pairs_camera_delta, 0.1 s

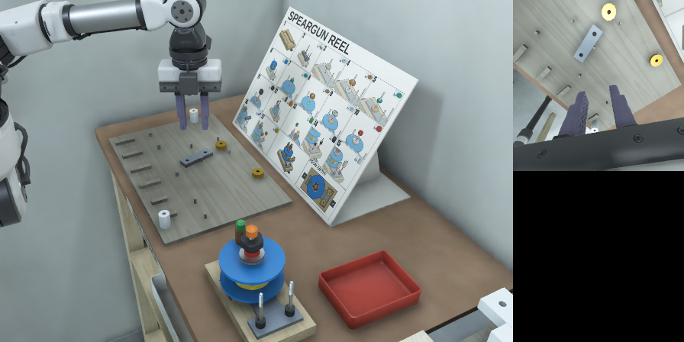R -121 -94 1009, 0 84 54, 100 -1 0, 31. Base. Camera 1503, 0 -81 -58

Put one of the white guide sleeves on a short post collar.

position x=-11 y=-30 z=+59 rotation rx=+0.7 ry=+0.4 rz=+0.4 | base forward=+0 left=+0 turn_left=+0.0
